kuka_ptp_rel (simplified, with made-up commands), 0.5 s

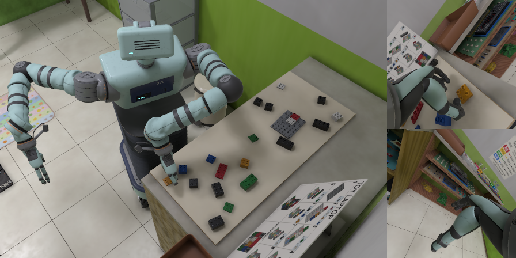R joints -56 50 66 134 107 -63 11, 264 -499 822, 0 0 -100, 100 0 0, 81, tips 13 -10 103, 18 89 104, 3 90 105. L joints 128 28 -93 103 -138 99 -97, 508 -70 858, -1 0 -100, -99 -15 1, 27, tips 13 -12 91, 13 -66 91, 5 -36 62. Torso joints 110. Base. Camera 1049 -216 1892, -55 24 -80, 41 91 0

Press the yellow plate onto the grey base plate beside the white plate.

R: PTP_REL {A1 0.03, A2 0.00, A3 -0.04, A4 -0.07, A5 0.03, A6 0.00, A7 -0.08}
L: PTP_REL {A1 -0.40, A2 -1.61, A3 -0.32, A4 -1.04, A5 -0.40, A6 -0.12, A7 0.71}
L: GRIP(25.6)
L: SET_thumb({thumb_x 0.1, thumb_y -1.2, thumb_z 0.0})
